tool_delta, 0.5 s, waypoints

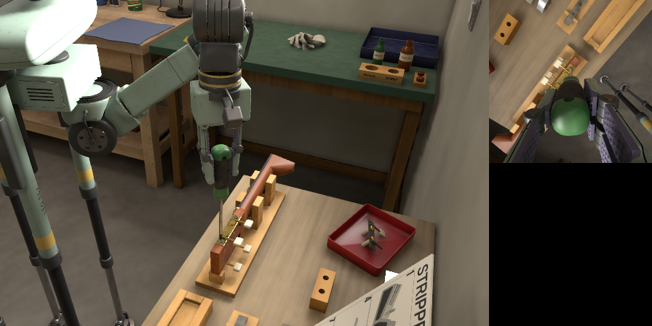R -29 417 595, 0 100 -3, -96 -1 -28, 31. Base. Camera 689, 1 57 82, 100 -3 0

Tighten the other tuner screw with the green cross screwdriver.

R500499506500500571491 B500500500
